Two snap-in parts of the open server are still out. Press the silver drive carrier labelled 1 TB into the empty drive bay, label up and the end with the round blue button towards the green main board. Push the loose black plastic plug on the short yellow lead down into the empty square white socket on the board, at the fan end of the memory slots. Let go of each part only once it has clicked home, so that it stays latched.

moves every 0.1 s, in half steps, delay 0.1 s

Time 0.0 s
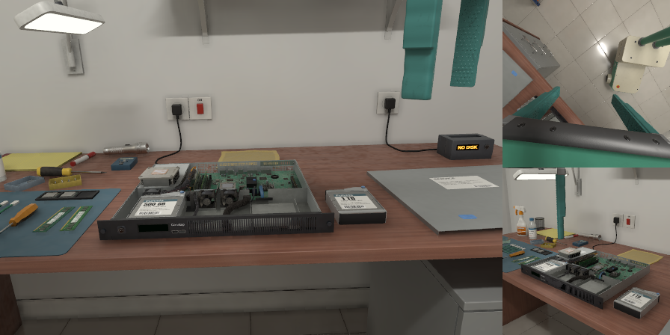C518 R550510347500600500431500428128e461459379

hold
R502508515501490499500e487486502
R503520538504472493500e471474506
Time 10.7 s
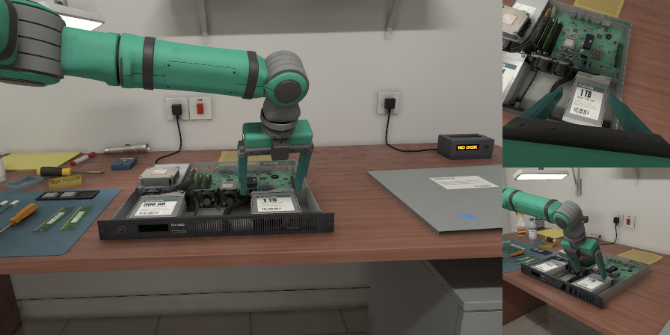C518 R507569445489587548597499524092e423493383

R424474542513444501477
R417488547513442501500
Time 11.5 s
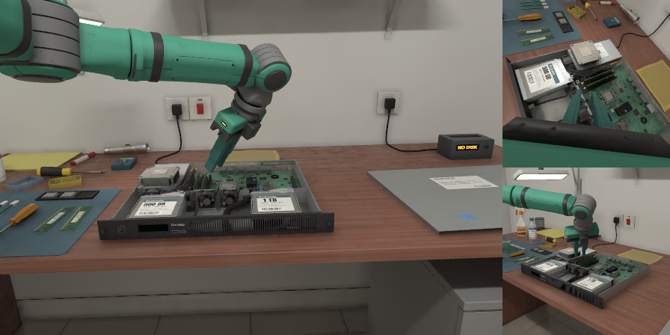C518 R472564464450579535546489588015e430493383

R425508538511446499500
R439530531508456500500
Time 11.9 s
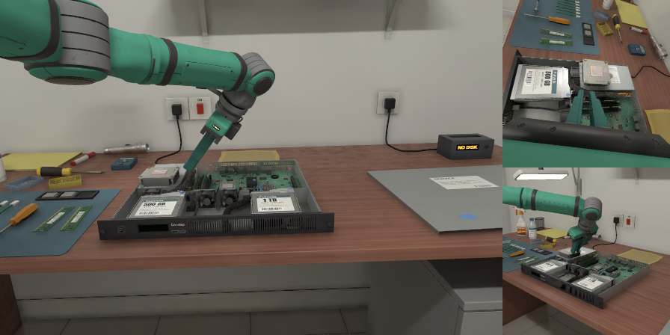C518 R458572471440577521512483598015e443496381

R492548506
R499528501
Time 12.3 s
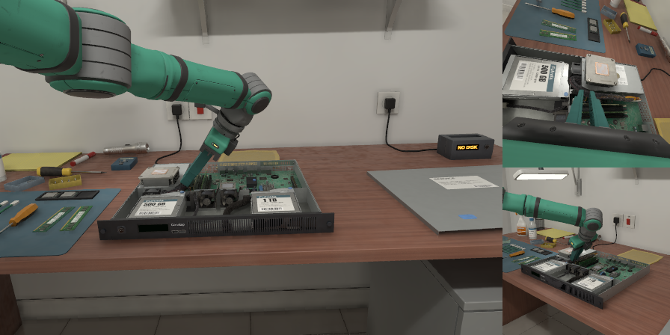C518 R458577472440577521512483598015e446499379

hold
R501506501
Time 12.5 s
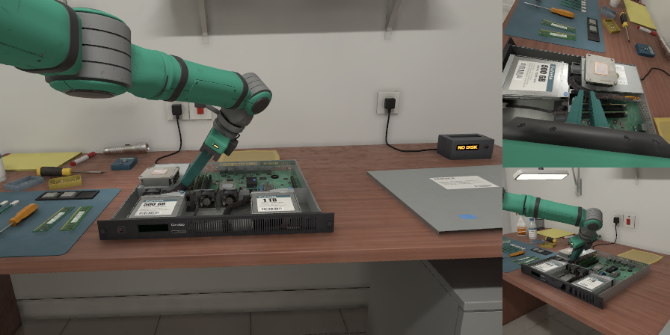C518 R458577472440577521512483598015e447499379

R501514501
R501516501
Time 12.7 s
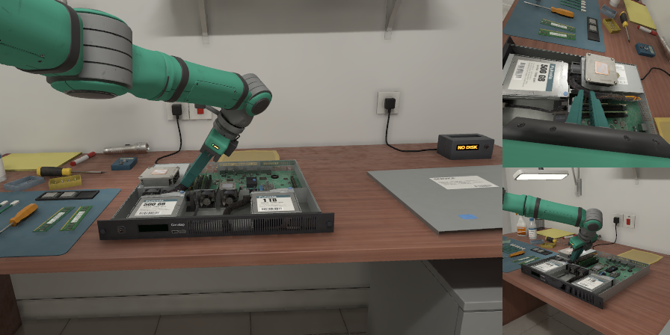C518 R458579472440577521513483598015e448500379

R499514501
R499512499
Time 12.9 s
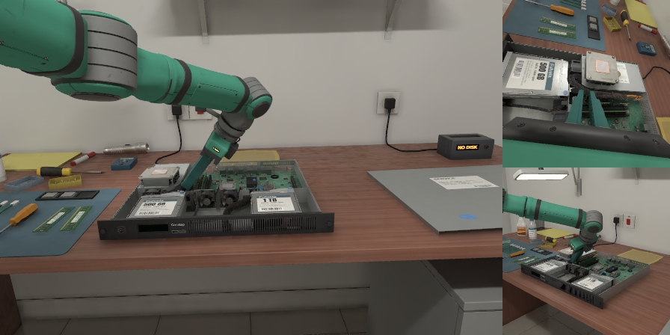C518 R458580472440577521513483598015e449500379

R500510497
R501506496
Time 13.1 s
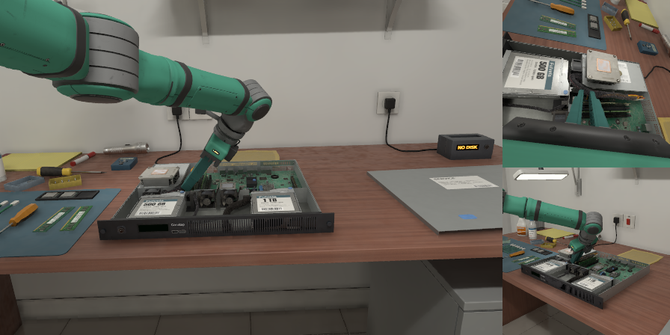C518 R458581472440577521513483598015e449501378

R501504493
R501504493500500500500
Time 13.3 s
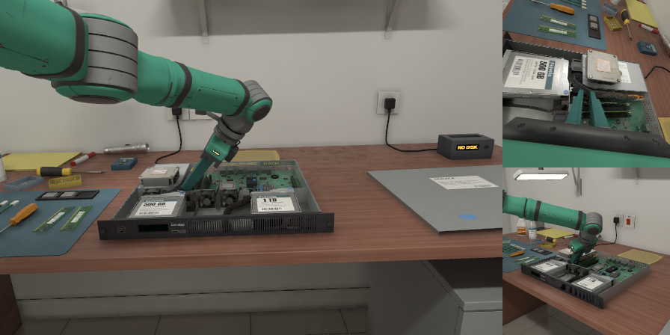C518 R458581471440577522513482598015e448501379

R501504496
hold
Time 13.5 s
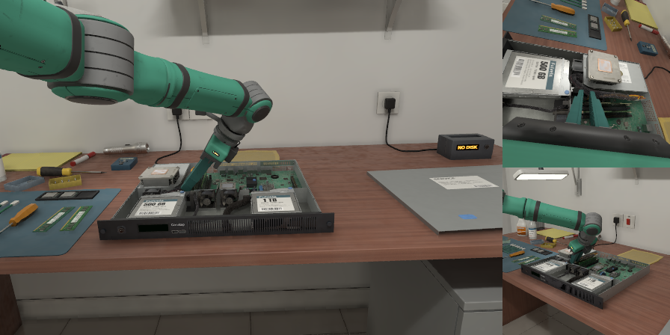C518 R458581471440577522513482598015e448501379

R501504499499500499485
hold
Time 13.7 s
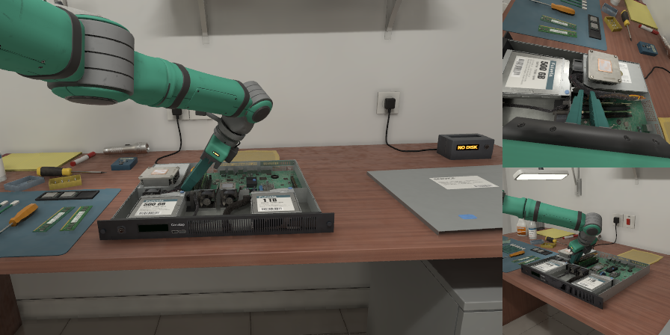C518 R458581471440577522513482598013e448501379

hold
hold
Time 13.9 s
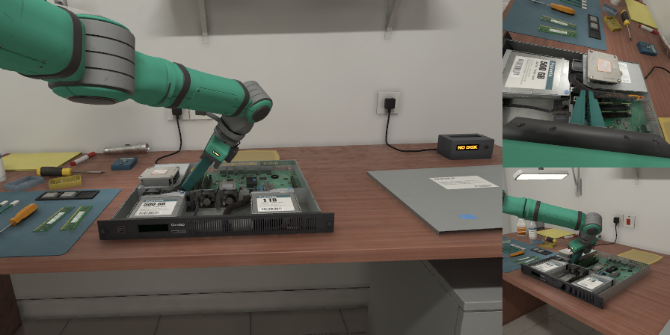C518 R458581471440577522513482598006e448501379

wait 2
R503498497497502497500
R503490497494502495500
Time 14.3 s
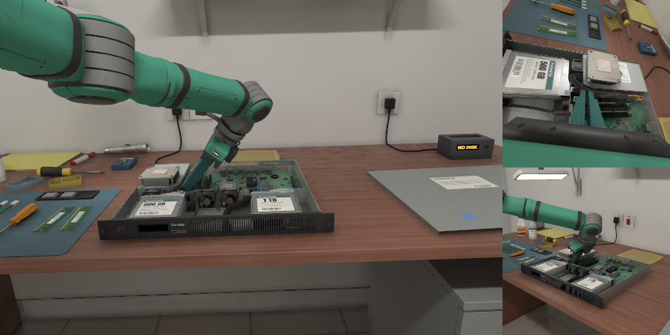C518 R458581471440577522513482598006e447501379

R503488494497496494500
R501488490498490496500
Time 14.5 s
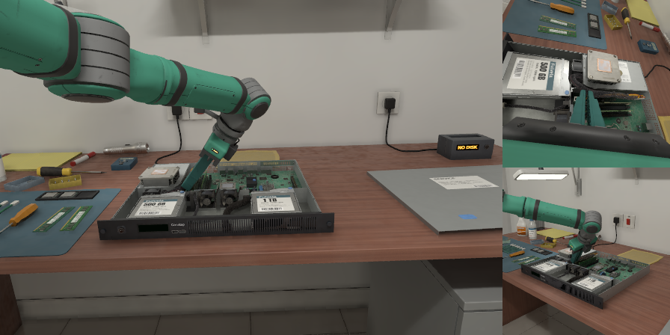C518 R458580471442579520511483598006e446500379

R501488490500490497500
R500490492499490499500
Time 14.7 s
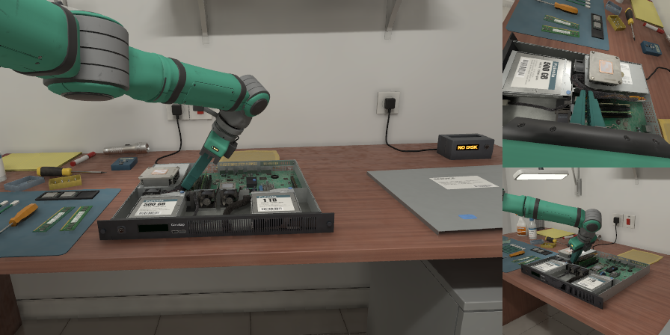C518 R458579470442580518508483598006e446500379

R501492493
hold
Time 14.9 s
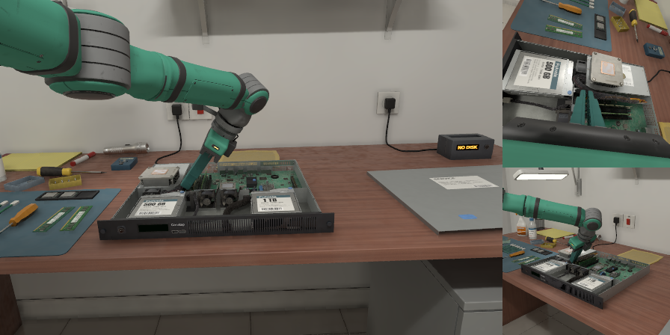C518 R458579469442580516506484599006e447499379

hold
hold
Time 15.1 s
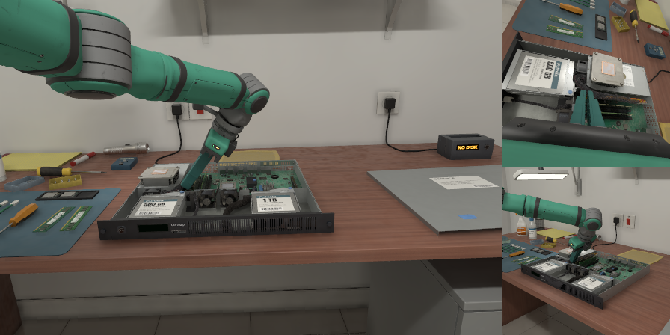C518 R458579469442580516506484599006e447499379

R501492496500496503500
R501492493500492506500
R501492490500492506500
